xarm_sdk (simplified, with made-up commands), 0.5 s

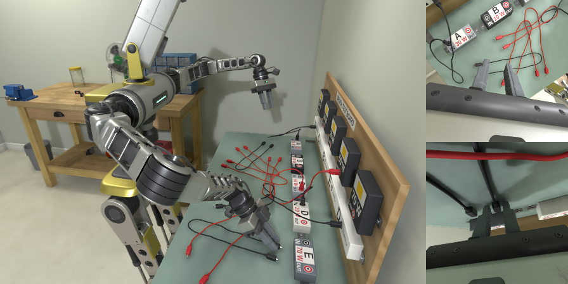R 516 -203 866, 65 -13 -75, 19 98 0, 21. L 452 390 1083, 31 -31 -90, -72 -70 0, 27. Base. Camera 491 -785 1474, -22 87 -44, 97 24 -3
right.set_servo_cartesian([515.8, -202.8, 866.5, 179.9, 41.8, 168.9])
right.set_gripper_position(165)
left.set_servo_cartesian([452.0, 390.4, 1082.8, -179.9, -25.9, -45.9])
left.set_gripper_position(207)
base.move(0.0, 0.0, 0.0)

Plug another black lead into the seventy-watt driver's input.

right.set_servo_cartesian([516.0, -202.3, 880.3, 179.1, 39.1, 165.0])
right.set_gripper_position(0)
left.set_servo_cartesian([452.2, 390.4, 1082.6, -179.9, -25.9, -45.9])
base.move(0.2, 0.0, 0.0)
